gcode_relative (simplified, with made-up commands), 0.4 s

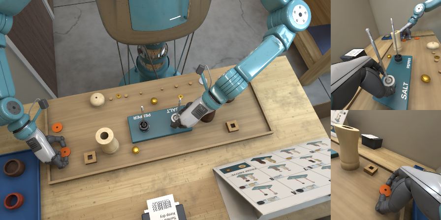R 467 -393 9, -2 40 -91, 100 9 1, 18, tips 18 23 107, 17 69 108, 6 44 74. L 450 -14 60, -31 -29 -91, -69 73 0, 19, tips 15 -23 124, 15 -71 125, 7 -44 63. Base. Camera 735 -155 819, -39 13 -91, 24 97 4

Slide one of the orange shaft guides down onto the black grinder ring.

T1 G91 G1 X-0.4 Y0.0 Z-1.0 A0.0 B0.0 C0.0 S14.7
T1 M100 (thumb) -0.5 1.7 -1.1
T1 M100 (index) 0.3 -2.1 -1.7
T1 M100 (middle) 0.0 -0.2 -3.0
T2 G91 G1 X12.0 Y11.3 Z34.9 A0.0 B0.0 C0.0 S28.9
T2 M100 (thumb) 0.0 5.9 0.0
T2 M100 (index) 0.0 -5.1 0.0
T2 M100 (middle) 0.0 1.1 6.0
